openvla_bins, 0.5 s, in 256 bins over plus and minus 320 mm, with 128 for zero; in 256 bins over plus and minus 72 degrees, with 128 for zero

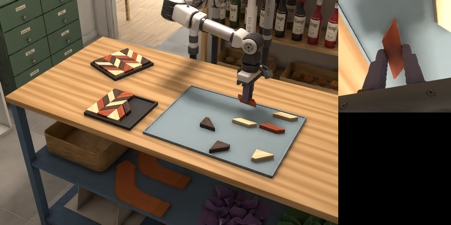R 300 -60 1730, 1 83 56, -59 45 -67, 23. Base. Camera 1009, -2 -82 -56

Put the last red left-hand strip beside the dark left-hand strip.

76 125 133 125 143 142 30 128 128 128
